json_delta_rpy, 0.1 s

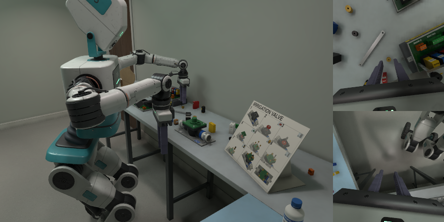R 345 -310 147, 0 0 -100, -17 99 0, 39. L 519 490 61, 1 0 -100, -21 98 0, 40. Base. Camera 324 -1125 616, 4 93 -36, 100 -5 -2

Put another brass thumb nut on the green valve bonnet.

{"left": {"position": {"x": -0.2, "y": 0.7, "z": -1.1}}}
